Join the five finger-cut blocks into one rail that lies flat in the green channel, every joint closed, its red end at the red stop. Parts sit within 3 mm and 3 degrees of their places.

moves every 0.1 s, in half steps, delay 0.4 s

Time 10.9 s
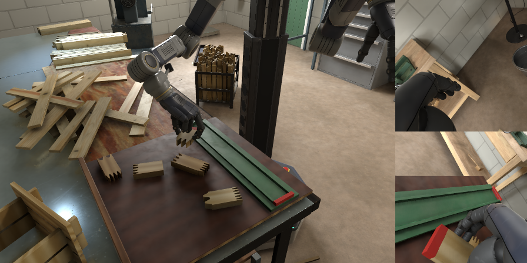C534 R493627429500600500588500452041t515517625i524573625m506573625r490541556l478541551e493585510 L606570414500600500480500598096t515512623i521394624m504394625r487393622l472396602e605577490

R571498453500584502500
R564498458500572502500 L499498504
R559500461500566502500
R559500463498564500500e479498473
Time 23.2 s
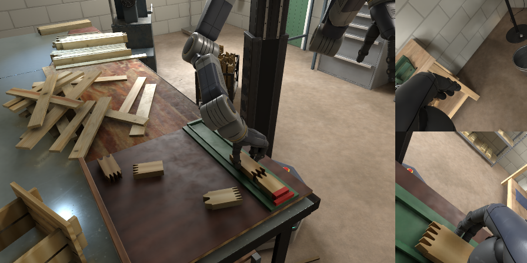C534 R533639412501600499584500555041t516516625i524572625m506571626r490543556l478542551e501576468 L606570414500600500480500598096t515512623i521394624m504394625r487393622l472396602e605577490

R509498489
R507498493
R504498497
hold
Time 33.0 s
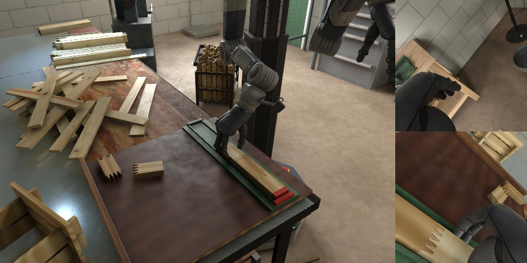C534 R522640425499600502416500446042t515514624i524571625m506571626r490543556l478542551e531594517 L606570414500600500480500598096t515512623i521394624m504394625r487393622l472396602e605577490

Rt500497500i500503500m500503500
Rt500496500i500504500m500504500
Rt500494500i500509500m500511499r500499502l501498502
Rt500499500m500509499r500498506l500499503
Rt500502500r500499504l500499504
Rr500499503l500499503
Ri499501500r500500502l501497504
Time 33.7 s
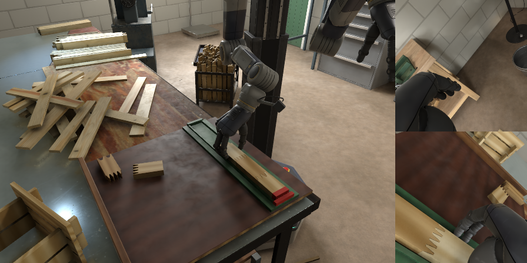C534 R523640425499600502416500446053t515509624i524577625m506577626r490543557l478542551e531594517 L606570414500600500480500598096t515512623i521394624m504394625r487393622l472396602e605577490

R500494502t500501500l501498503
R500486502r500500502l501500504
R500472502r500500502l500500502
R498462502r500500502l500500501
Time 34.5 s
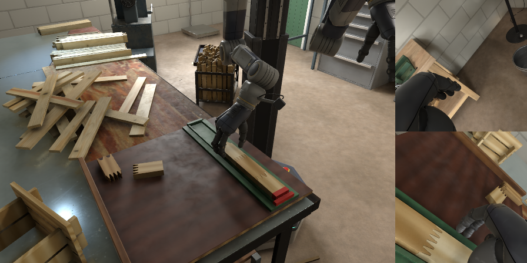C534 R522636425499600502416500446057t515511624i523582625m506583625r490541564l479539559e531594516 L606570414500600500480500598096t515512623i521394624m504394625r487393622l472396602e605577490

R385490485
R363496484
R349498482498500500500
R343498482e450498453
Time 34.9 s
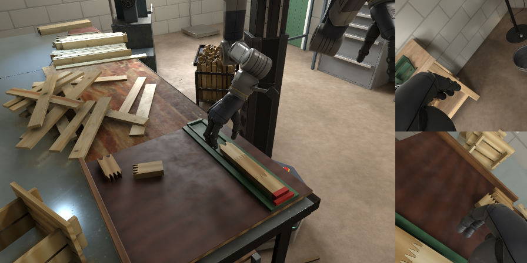C534 R512628424499600502416500446057t515511624i523582625m506583625r490540566l479539559e530594515 L606570414500600500480500598096t515512623i521394624m504394625r487393622l472396602e605577490

R343498482e432494451
R343500482498500500500
R353500481
R365504483
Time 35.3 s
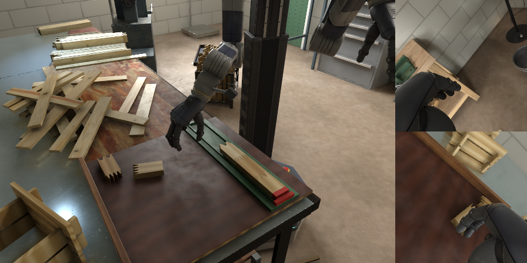C534 R481627420500600501416501446057t515511624i523582625m506583625r490540566l479539559e524594506 L606570414500600500480500598096t515512623i521394624m504394625r487393622l472396602e605577490

R389512488498500502500
R412516491
R442520493
R468520496
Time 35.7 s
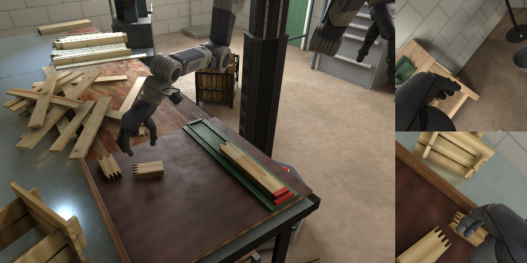C534 R448628416501600501416501446057t515511624i523582625m506583625r490540566l479539559e507590496 L606570414500600500480500598096t515512623i521394624m504394625r487393622l472396602e604577490

R488516500
R500508502
hold
hold
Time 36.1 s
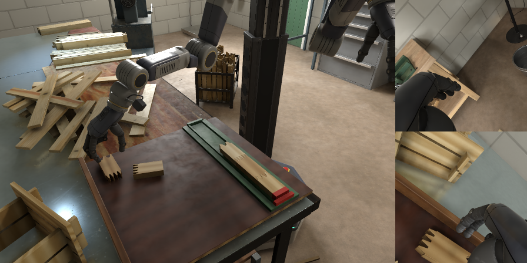C534 R431632414500600500416500446057t515511624i523582625m506583625r490540566l479539559e499586491 L606570414500600500480500598096t515512623i521394624m504394625r487393622l472396602e605577490

hold
R502500502
R501502504
R501506506
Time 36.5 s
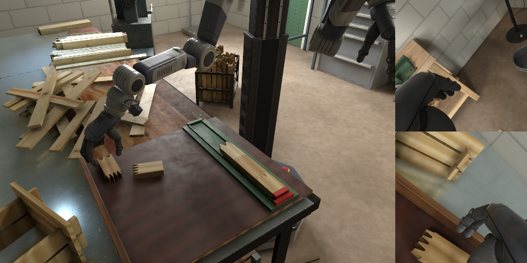C534 R430634414500600500416500446057t515511624i523582625m506583625r490540566l479539559e499586491 L606570414500600500480500598096t515512623i521394624m504394625r487393622l472396602e605577490

R503510506
R503518504
R502524502
R502526502
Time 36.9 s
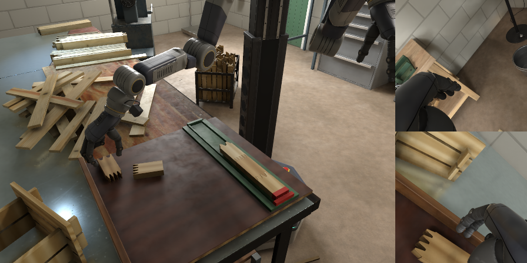C534 R430635414500600500416500446057t515511624i523582625m506583625r490540566l479539559e500586491 L606570414500600500480500598096t515512623i521394624m504394625r487393622l472396602e605577490

R502522502
R502514502
R502506502
hold
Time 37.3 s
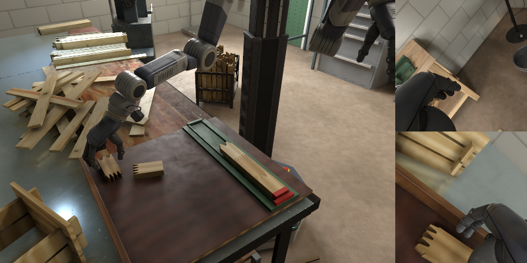C534 R430640414500600500416500446057t515511624i523582625m506583625r490540566l479539559e500586491 L606570414500600500480500598096t515512623i521394624m504394625r487393622l472396602e605577490

R502500502
hold
hold
Rt500504500i500496500m500496500
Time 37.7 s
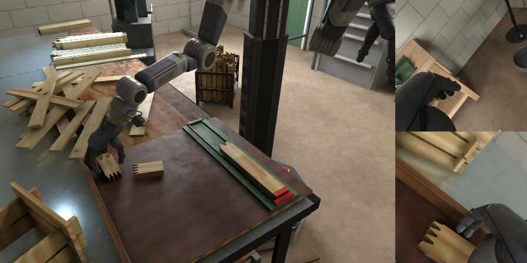C534 R430642415500600500416500446057t515511624i523582625m506583625r490540566l479539559e500586491 L606570414500600500480500598096t515512623i521394624m504394625r487393622l472396602e605577490

Rt500505500i500495500m500495500
Rt500505500i500495500m500495500
Rt500504500i500495500m500495500
Rt500504500i500496500m500495500
Rt500504500i500496500m500495500
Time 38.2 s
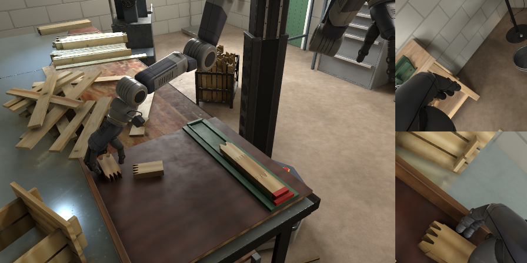C534 R430643414500600500416500446053t515513624i523580625m506581625r490540566l479539559e500586491 L606570414500600500480500598096t515512623i521394624m504394625r487393622l472396602e605577490

Rt500501500i500501500m500499500
Rt501508499i500497500m500497499r500500499
Rt501516497i500494499m500494498r500500497l501501498
R502496502t501521495i499490498m500491497
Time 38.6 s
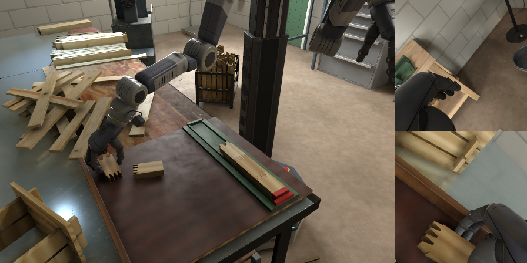C534 R430642414500600500416500446044t515516625i523575625m506575625r490540566l479539559e500586491 L606570414500600500480500598096t515512623i521394624m504394625r487393622l472396602e605577490

R502492502t501519496r500500497l501501497
R502484502t501520496i499489498m500489497r500500497e492496503
R502472502r500500497l500500498
R502460502r500500497l500500498
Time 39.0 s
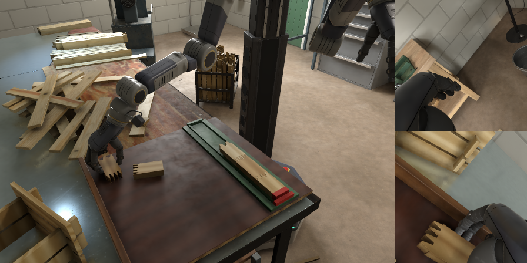C534 R430642414500600500416500446041t515519624i524575625m506575625r490540563l479539558e500586491 L606570414500600500480500598096t515512623i521394624m504394625r487393622l472396602e605577490

R507450505500492500500r500500497l500500498
R515448510500484500500
R524456513500474498500r500501498l500501498
R532466516500464498500
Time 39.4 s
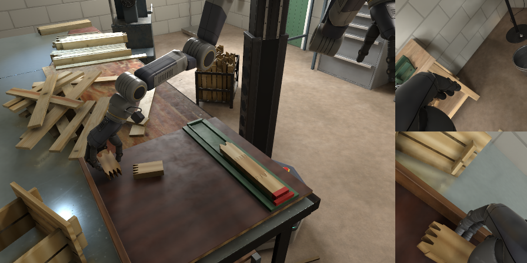C534 R430637414500600500416500446041t515518624i524574625m507574625r490540560l479540555e500586492 L606570414500600500480500598096t515512623i521394624m504394625r487393622l472396602e605577490

R544480522500452500500
R553490525498442500500r499501499l500501499
R563496530500430500500
R570498535500418500500
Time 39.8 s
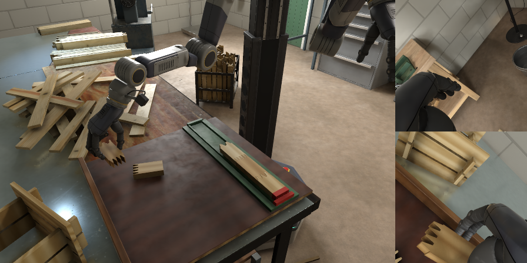C534 R435628417500600500428500431041t515518624i524574625m507574625r491541558l479541552e501587496 L606570414500600500480500598096t515512623i521394624m504394625r487393622l472396602e605577490

R580498539500410498500r500501499
R585498541500404498500
R589500542500398500500e488498515
R589500542500398500500
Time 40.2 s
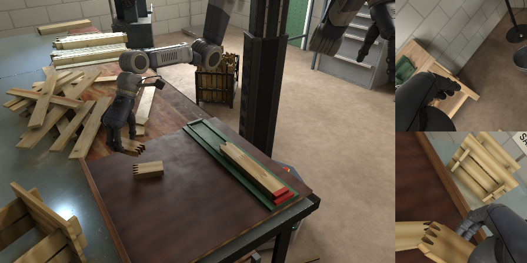C534 R448627422500600500471500404041t515518624i524574625m507574625r490541557l478542552e506590502 L606570414500600500480500598096t515512623i521394624m504394625r487393622l472396602e605577490

R587498544502400498500
R589498544502398498500
R589500544502398498500
R587500542502400498500t502521495r500501499l500500499
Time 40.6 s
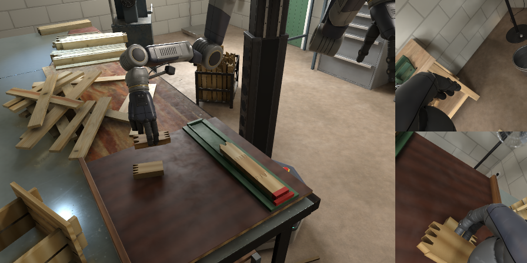C534 R467627431499600500543500410041t515518624i524574625m507574625r490542556l478542551e505590506 L606570414500600500480500598096t515512623i521394624m504394625r487393622l472396602e605577490

R585500541502404498500e486494496
R579500541502408500500
R570502535502418500500e484494500
R563506530502430500500e469488504
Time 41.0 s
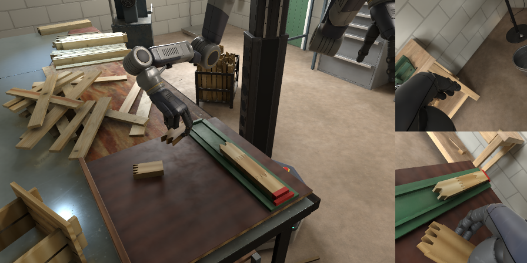C534 R486627439500600500593500463041t515518624i524574625m507574625r490542556l478542551e503589505 L606570414500600500480500598096t515512623i521394624m504394625r487393622l472396602e605577490

R551512527502442500500e469488506
R541518524502452498500e480492501
R532520518500464498500e490494497
R523518513500476500500e490494499
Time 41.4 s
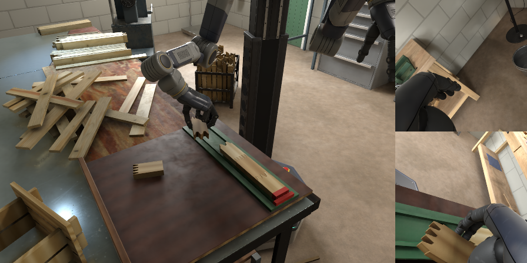C534 R503628446499600500596501529041t515519624i524574625m507574625r490543555l478542551e500588506 L606570414500600500480500598096t515512623i521394624m504394625r487393622l472396602e605577490

R513514508500486500500e486494498
R505508505500494500500e486494498
hold
hold
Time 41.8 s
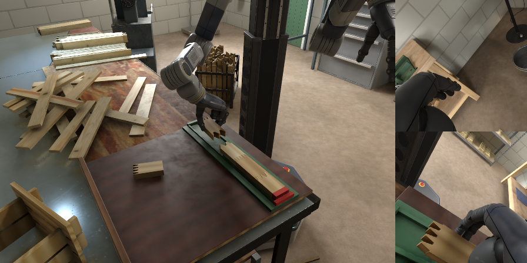C534 R509632449500600500586500552041t515519624i524574625m507574625r490543555l478542551e497587506 L606570414500600500480500598096t515512623i521394624m504394625r487393622l472396602e605577490

R502498502
Rt503520496m499489497
hold
R502500502
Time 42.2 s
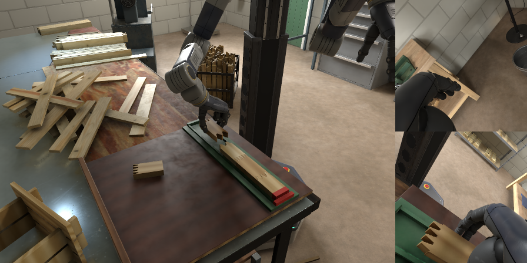C534 R509633450500600500585500553041t515519624i524574625m507574625r490543555l478542551e495586506 L606570414500600500480500598096t515512623i521394624m504394625r487393622l472396602e605577490

R502504500
R502508500502500500500
R500512502
R500516502
R502518502t500521495m500490497
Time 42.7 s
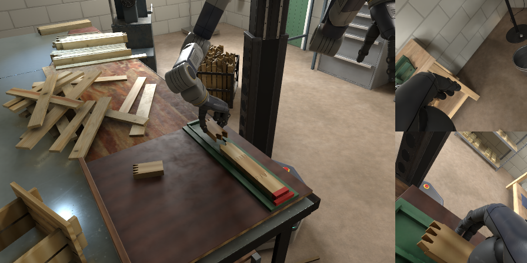C534 R509633449500600500585500553041t517518624i524574625m506574625r490543555l478542551e496586506 L606570414500600500480500598096t515512623i521394624m504394625r487393622l472396602e605577490

R502518502
R502514502
R504510499
R506506497
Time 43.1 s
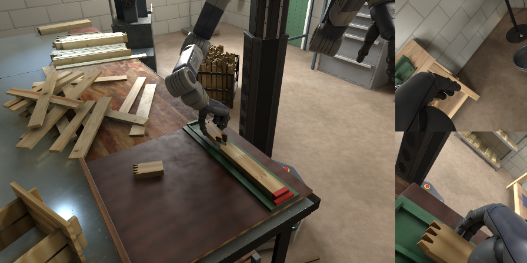C534 R509637449500600501585499553041t517518624i524574625m506574625r490543555l478542551e496586506 L606570414500600500480500598096t515512623i521394624m504394625r487393622l472396602e605577490

R507500491
R510498487
R512498487
R509498489
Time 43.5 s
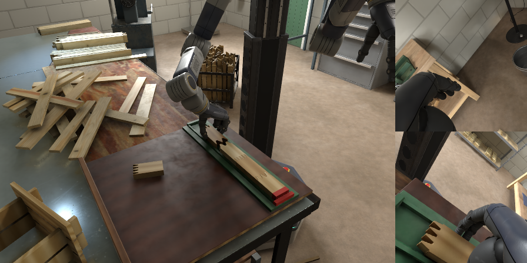C534 R510640449500600501585499553041t516518624i524574625m507574625r490543555l478542551e496586505 L606570414500600500480500598096t515512623i521394624m504394625r487393622l472396602e605577490

R507498493
hold
R504498501
hold
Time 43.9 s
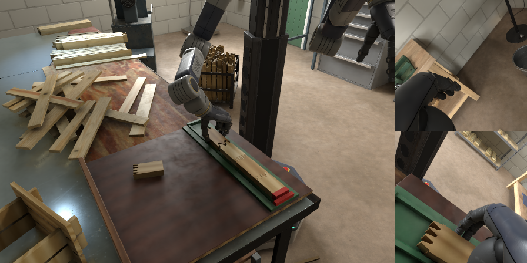C534 R511640446500600501585499553041t516518624i524574625m507574625r490543555l478542551e495586502 L606570414500600500480500598096t515512623i521394624m504394625r487393622l472396602e605577490

R502500502
hold
hold
R502498502
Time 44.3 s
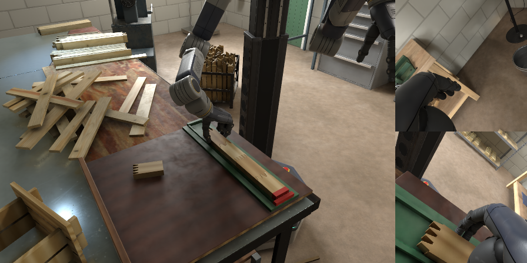C534 R512640445500600501585499553041t516518624i524574625m507574625r490543555l478542551e495586502 L606570414500600500480500598096t515512623i521394624m504394625r487393622l472396602e605577490

Rt500511498i499495499m500495499
Rt499500500i500499500m500499500
Rt500499500i500502500m500501500
Rt500498500i500503500m500503500
Rt500497500i500504500m500504500
Rt500493500i500508500m500508500r500499502l500499501
Rt500488500i500513500m500513500r500498506l501498505
Rr500499504l501499504
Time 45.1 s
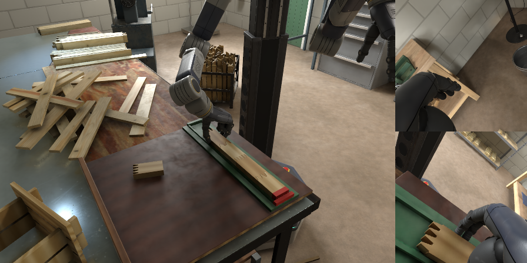C534 R512640445500600501585499553044t515516624i524575625m507575625r490543555l478542551e495586502 L606570414500600500480500598096t515512623i521394624m504394625r487393622l472396602e605577490

Rr500497504l501498504
Rr500499505l500499504
hold
Rm499501500l500501503
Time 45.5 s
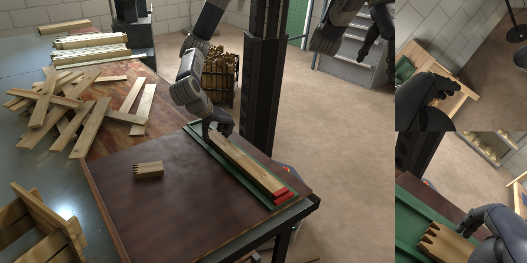C534 R512640445500600501585499553068t515505624i524588625m507588625r490541560l478540554e495586502 L606570414500600500480500598096t515512623i521394624m504394625r487393622l472396602e605577490

R502496502r500500502l501500502
R502490502
R500478502r500500501e488494498
R500464502e482490500
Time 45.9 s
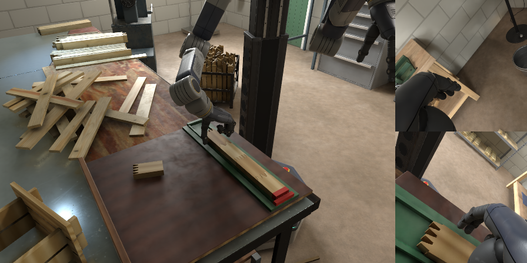C534 R512640445500600501585499553072t515503624i524590625m507590625r490540564l478539558e495586502 L606570414500600500480500598096t515512623i521394624m504394625r487393622l472396602e605577490

R492458497500508500500e484490500
R481456489500522498500
R465462477500540500500
R448472465500558500500
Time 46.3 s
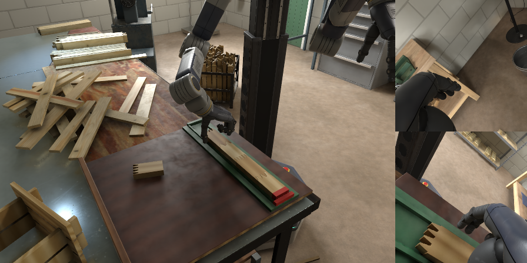C534 R512637445500600501585499553072t515503624i524590625m506590625r490540566l479539560e493585502 L606570414500600500480500598096t515512623i521394624m504394625r487393622l472396602e605577490

R430486453500578500500
R413494442498594500500
R403498437498604502500e495498507
R399498437500608502500e495498505
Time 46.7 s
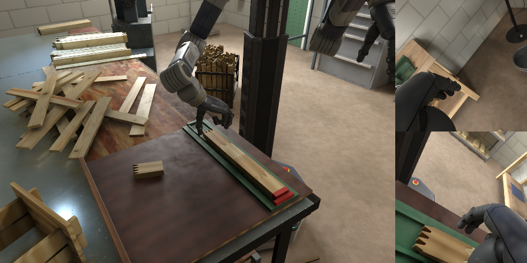C534 R506628441500600501594499533072t515503624i524590625m506590625r490540566l479539560e491583502 L606570414500600500480500598096t515512623i521394624m504394625r487393622l472396602e605577490

R399500437500606502500e502502502
R404504435498604504500e506504497
R415510441498594504500e509504495
R430516453500580502500
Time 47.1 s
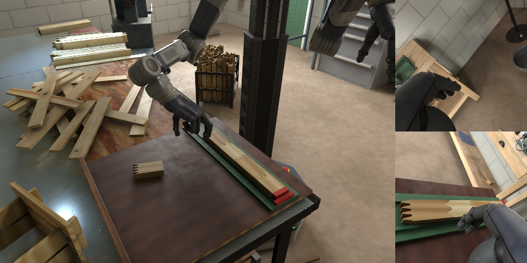C534 R487627428501600501593499463072t515503624i524590625m506590625r490540566l479539560e490583503 L606570414500600500480500598096t515512623i521394624m504394625r487393622l472396602e605577490

R448520467500560502500
R469520478498538504500
R485518490498520504500
R496512498
